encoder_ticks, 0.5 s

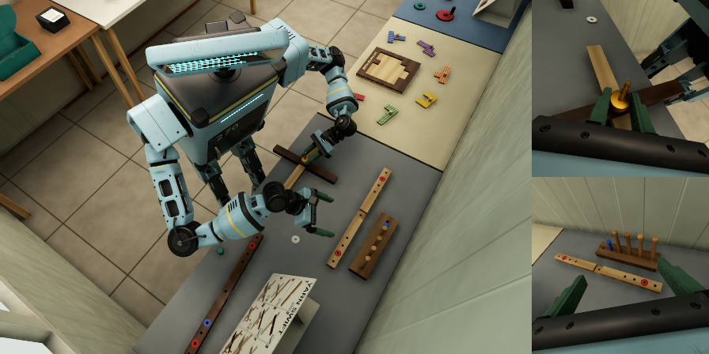R joints 70 25 -57 112 -143 64 27, 537 12 222, 59 57 -57, 70 -71 0, 110. L joints 12 58 -23 120 -77 68 -83, 253 196 50, -22 -80 -56, -96 27 0, 29. Torso joints 469. Base. Camera 764 -405 1240, -40 31 -86, 66 75 -4
2848,2334,1397,3325,423,2772,2356,110,2180,2713,1786,3419,1174,2820,1104,29,469,0,0,2048

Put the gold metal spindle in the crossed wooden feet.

2848,2334,1397,3325,423,2772,2356,110,2180,2702,1776,3400,1166,2820,1089,0,469,0,0,2048
